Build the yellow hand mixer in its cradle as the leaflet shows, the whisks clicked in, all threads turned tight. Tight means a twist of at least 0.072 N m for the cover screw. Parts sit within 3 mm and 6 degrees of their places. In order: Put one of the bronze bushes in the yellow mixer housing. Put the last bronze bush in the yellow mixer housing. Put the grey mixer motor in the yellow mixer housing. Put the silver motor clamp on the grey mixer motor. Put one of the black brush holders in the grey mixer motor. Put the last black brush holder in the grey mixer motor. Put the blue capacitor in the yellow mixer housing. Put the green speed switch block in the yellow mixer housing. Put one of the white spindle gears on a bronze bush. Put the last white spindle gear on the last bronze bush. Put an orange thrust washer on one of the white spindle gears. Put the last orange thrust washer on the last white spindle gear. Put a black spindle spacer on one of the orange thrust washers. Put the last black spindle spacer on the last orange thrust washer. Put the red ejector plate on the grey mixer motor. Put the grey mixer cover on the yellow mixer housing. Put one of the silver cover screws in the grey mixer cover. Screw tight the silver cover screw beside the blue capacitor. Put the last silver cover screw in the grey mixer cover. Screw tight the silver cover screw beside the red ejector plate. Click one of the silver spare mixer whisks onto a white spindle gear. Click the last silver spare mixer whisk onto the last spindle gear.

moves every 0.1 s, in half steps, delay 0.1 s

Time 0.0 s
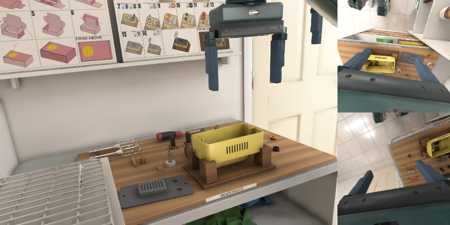C514 R605505403501600500402501478110e677462384 L532520354500600500402500478110e498471287

hold
R500494500 L500494500
R500484500e500484500 L500484500e500484500
R500474500e500472500 L500474500e500472500
R500476500e502472501 L500476500e498472499
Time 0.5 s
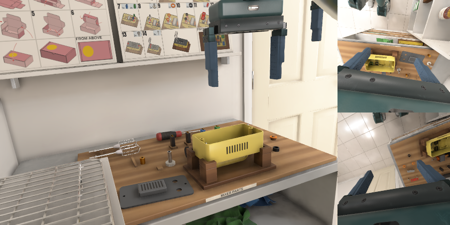C514 R605502403501600500402501478110e676461384 L532517354500600500402500478110e498469287

R500488500 L500488500
hold
hold
hold
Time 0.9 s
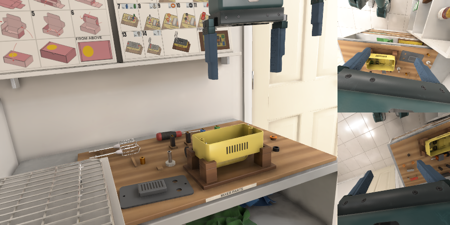C514 R605500403501600500402501478110e676457384 L532515354500600500402500478110e498466287

hold
B500502496
B502507484
B504514468
B505520453
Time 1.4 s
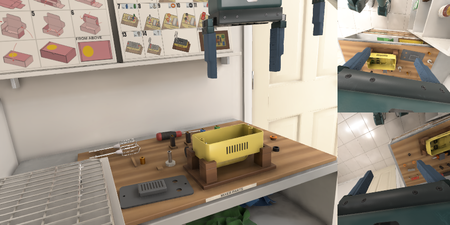C514 R607500403501600500402501481110e677457383 L532515357500600500402500481110e497466290

B506525442
B507528435
B508529432
B508528435
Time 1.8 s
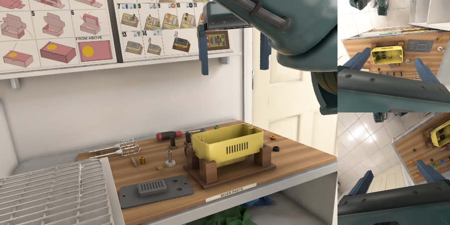C514 R614500405501600500400501499110e679457373 L532515372500600500400500499110e486466311

B507525442
B505520454
B503513469
B502506486
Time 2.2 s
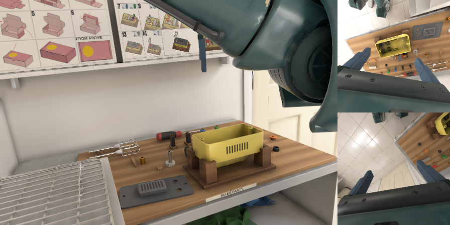C514 R620500406501600500401501515110e680457362 L534515387500600500401500515110e479466336

hold
hold
hold
hold
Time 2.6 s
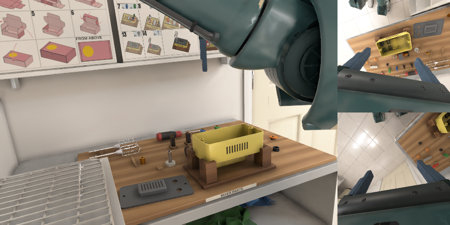C514 R621500406501600500401501517110e680457361 L535515388500600500401500517110e479466339

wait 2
L497500501500498500500
L493500501501496498500
L487502501501492498500
L481504503503490499500e491510485
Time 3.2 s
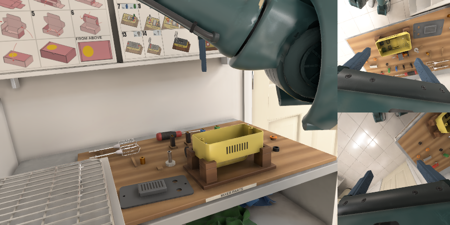C514 R621500406501600500401501517110e680457361 L534515388500600500401500515110e478466339

L477506504503488497500e490512481
L474506505503484497500e485518479
L470508505502482494500e482526480
L468512504502480494500e480532479
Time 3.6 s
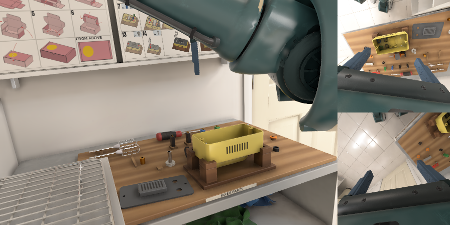C514 R621500406501600500401501517110e680457361 L530516389502600502400502506110e475470335

L468516504502480494500e480538481
L470520505503480493500e481542484
L472524506501478492500e480546485
L476526505501480492500e482548491
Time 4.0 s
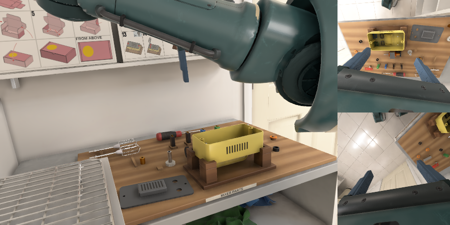C514 R621500406501600500401501517110e680457361 L523519390507600505401508491110e471478331

L480530507499480491500e484552498
L485532509499482493500e484552502
L493534512499486493500e488554513
L501536513499488493500e491550516
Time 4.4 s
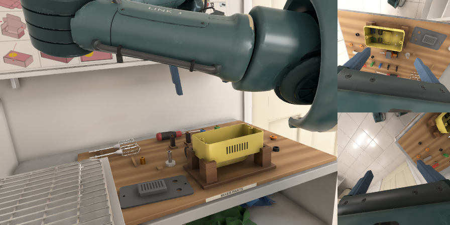C514 R621500406501600500401501517110e680457361 L519526392513599506404514476110e467489330

L507534516498488495500e495546524
L513532516499492497500e496548531
L517532518498494499500e500542537
L520528519499496502500e503530540
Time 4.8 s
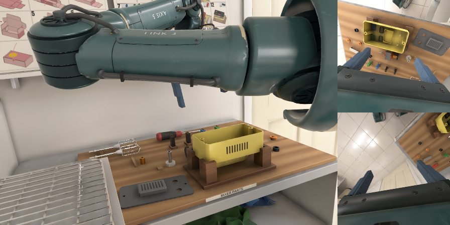C514 R621500406501600500401501517110e680457361 L520533395517598506407518469110e466500335

L522524520e505522541
L524520521500498504500e509520542
L524516521501498507500e510516543
Re500496500 L522514520503498510500e511504541
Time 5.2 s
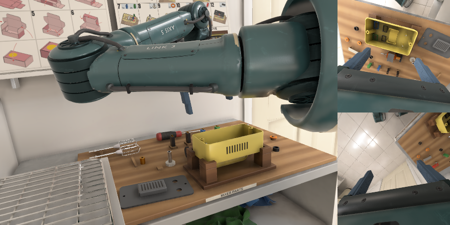C514 R621500406501600500401501517110e680457361 L525538399515599506407516466110e467506344

L520510519503500510500e513498538
Re498498499 L518506518504500512500e513492538
L515504517504500512500e513490531
Re498500499 L511502515506498511500e511490526
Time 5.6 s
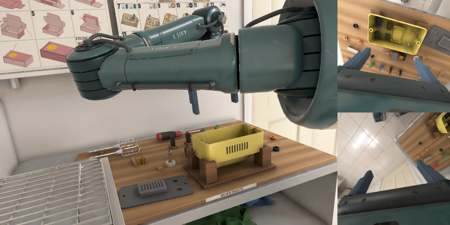C514 R621500406501600500401501517110e680456361 L529540403507599508406509466110e469506352

L510502513504498510500e511488522
L509500510505500509500e510488519
L504498510503500508500e505490513
L503498508501500507500e505490513
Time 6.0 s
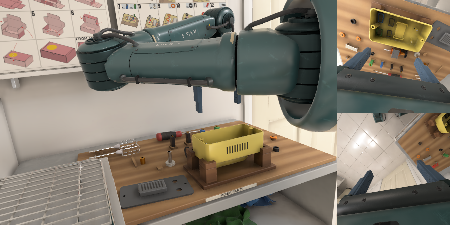C514 R621500406501600500401501517110e680456361 L531541406499599512406503466110e472504358

L502498505502500505500e505490509
L501500503e501498503
hold
hold
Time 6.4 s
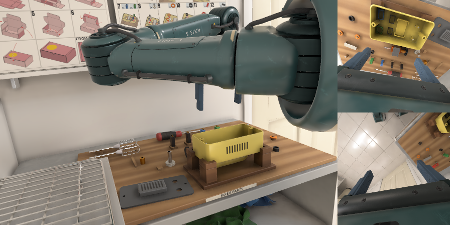C514 R621500406501600500401501517110e680457361 L532540408495599514406500466110e473502360

hold
L484506502500494500460
L468516504498486499460
L446526506496480498460
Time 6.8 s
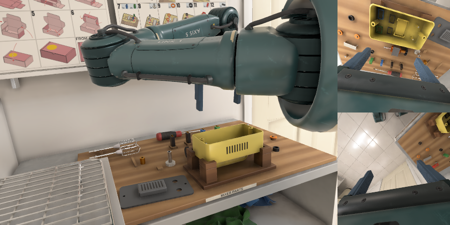C514 R621500406501600500401501517110e680457361 L531541408495599514407500464106e472502359

L425536508496472498460
L407544512494466498460
L396550511493462497460
L393552513494460498460
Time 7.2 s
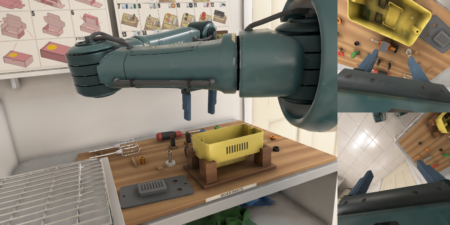C514 R621500406501600500401501517110e680457361 L516548410494599509416500446070e468506349

L395552513495460496467
L395552513495460496500
L398552512495462496500
L407550512497464497500
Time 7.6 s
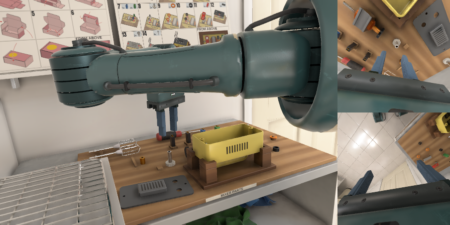C514 R621500406501600500401501517110e680457361 L492560413496600503435500424034e466508341

L420546511497468497500
L445536508499476497500
L467526506501486498500
L484512502500494500500
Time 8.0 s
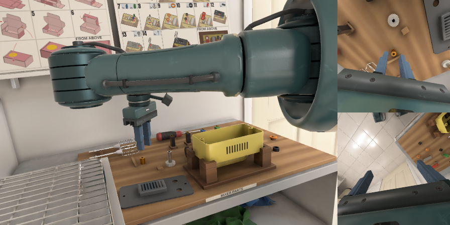C514 R621500406501600500401501517110e680457361 L475570415499600500455499411028e466508340

L496504500500498500500
hold
hold
L502510501
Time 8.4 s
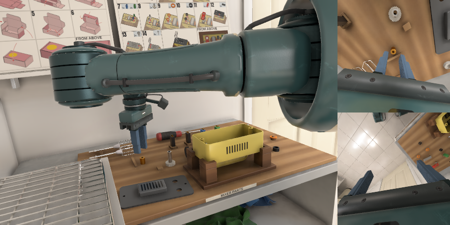C514 R621500406501600500401501517110e680457361 L473572415499600500458499409028e466508340

L502520501
L499528502
L499530502
L502528501
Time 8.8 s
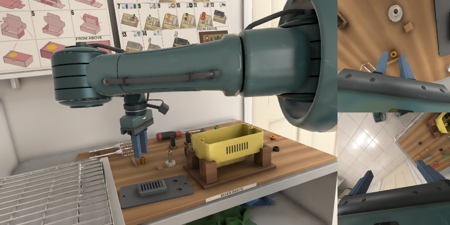C514 R621500406501600500401501517110e680457361 L473576415499600500458499409028e466508341

L502522501
L500512500
hold
hold
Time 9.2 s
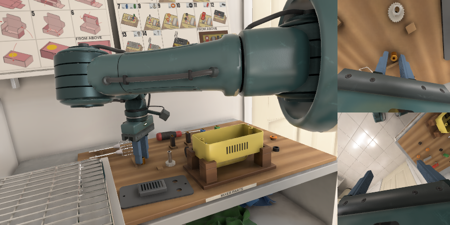C514 R621500406501600500401501517110e680457361 L474580415499600500458500409028e467509342

L500500500500500500472
hold
hold
hold
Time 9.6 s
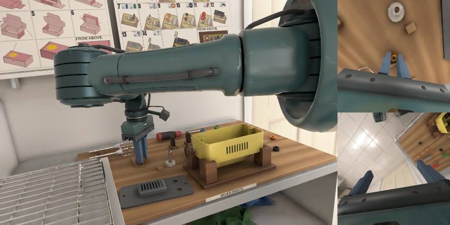C514 R621500406501600500401501517110e680457361 L474580415499600500458500409015e467509342

hold
hold
L500484500
L501466498500504500500
L506442496500512500500
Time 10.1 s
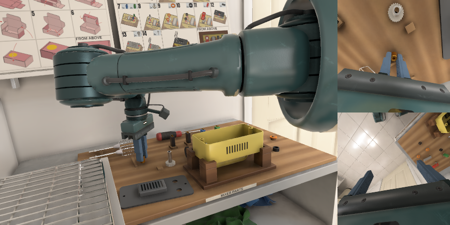C514 R621500406501600500401501517110e680457361 L474578415499600500457500410014e466508342

L516422492500522500500
L536408480500530500500
L558404470500536500500
Re499500502 L578416458498538499500e498506484
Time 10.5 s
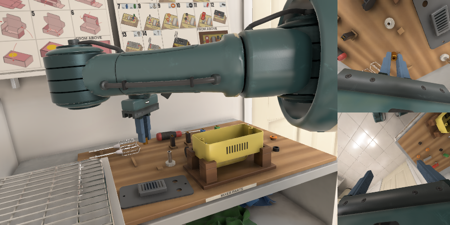C514 R621500406501600500401501517110e680457361 L479560412499600501442500419014e466507338

L592434449498538499500
L605452444498540499500
L611470440498538499500
L614490438498538499500
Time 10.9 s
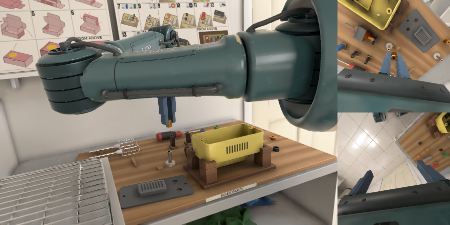C514 R621500406501600500401501517110e680457361 L499547401498600501421499439014e465508335

L611508440498538499500
L591530451498534499500
L569548463499528497500
L537554478499516497500
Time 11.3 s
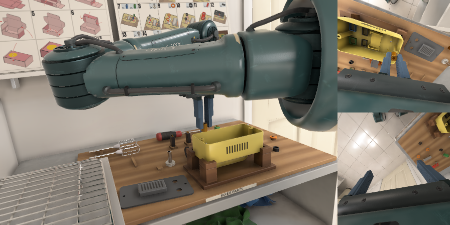C514 R621500406501600500401501517110e680457361 L520550389498600501408498462014e466507338

L514546493
L503526499
hold
hold
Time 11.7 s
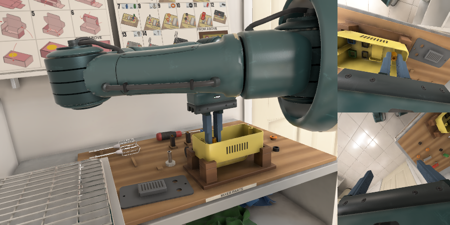C514 R621500406501600500401501517110e680457361 L523558388499600500406499466014e466507339

hold
L500508500
L500516500
L500514500
hold
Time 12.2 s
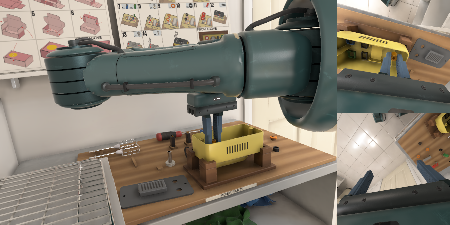C514 R621500406501600500401501517110e680457361 L523560388499600500406499466014e466508339

hold
hold
L500516500
L500530500
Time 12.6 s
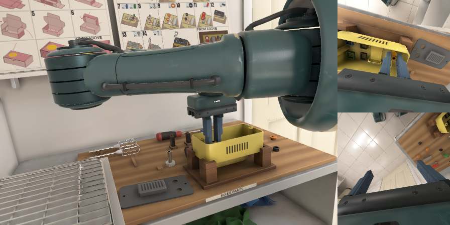C514 R621500406501600500401501517110e680457361 L523561388499600501406499466014e466508339

L500534500
L500526500
L500516500
hold
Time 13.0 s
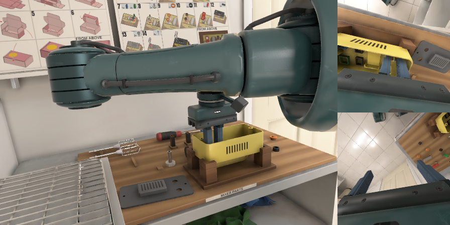C514 R621500406501600500401501517110e680457361 L523567388499600500406499466014e466508339

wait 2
L500502500
L500500500500500500510
L502500501500500500506
hold
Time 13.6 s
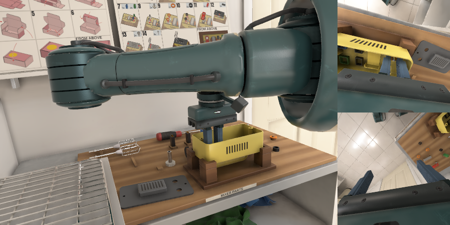C514 R621500406501600500401501517110e680457361 L523567388499600500406499466014e466508339

hold
hold
hold
L500482500
L500464500
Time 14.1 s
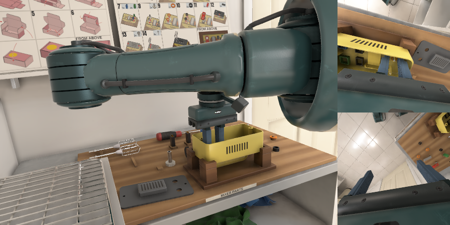C514 R621500406501600500401501517110e680457361 L524567388499600500406499466020e466508339

L500446500
L495440496500498500508
L469446485500490500500e495506464
Re500504500 L439460471500480500500e492518425
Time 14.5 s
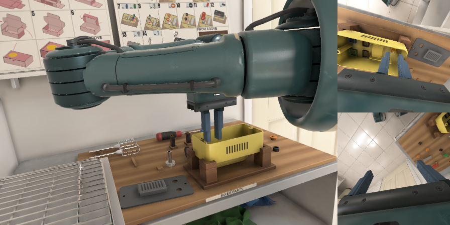C514 R621500406501600500401501517110e680457361 L522555387499600501406499465020e466507339

L412476456500470500500e495526390
L398490448498466499500e505526377
L389502444498464499500e517508369
L388508446500464500500e526484372
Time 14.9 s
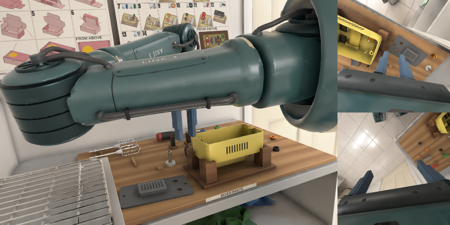C514 R621500406501600500401501517110e680457361 L503551378500600500417500445028e466512317

L388514446499464502500e533476388
L390520446499464502500e535490415
L394534448499464502500e533502429
L401546451499464502500e530506443
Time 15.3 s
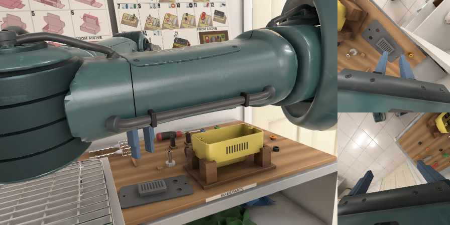C514 R621500406501600500401501517110e680456361 L479555366500600500435500424028e472509293

L419558460499468502500e522508462
L439564471499472502500e514506476
L464558483499480502500e507506488
L483544493499486502500e502508494
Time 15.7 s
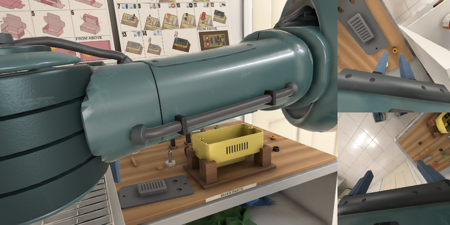C514 R621500406501600500401501517110e680457361 L463567358500600500454499411028e477511284

L496522500
L500506500500498500500
hold
hold
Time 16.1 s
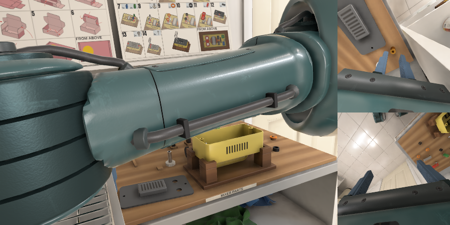C514 R621500406501600500401501517110e679458361 L462571357499600499458499409028e478512284

L501510503
L501522503
L501528503
L501530503
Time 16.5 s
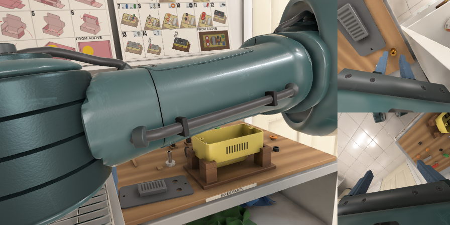C514 R621500406501600500401501517110e679458361 L462575358499600499458499409028e478512284

L500528500
L500524500
hold
L500504500
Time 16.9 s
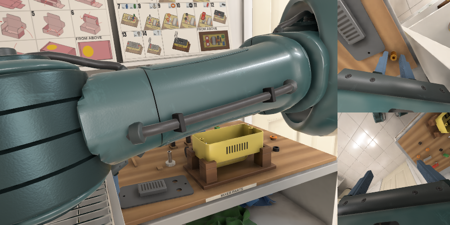C514 R621500406501600500401501517110e679458361 L462580358499600500458499409028e477512285

L500500500
L500500500500500500472
hold
hold
hold
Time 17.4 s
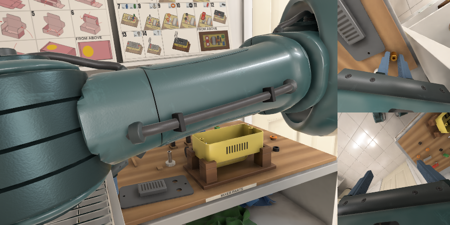C514 R621500406501600500401501517110e679458361 L462580358499600500458499409016e477512285

hold
hold
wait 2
L500486500e502506494
L502468501500502500500
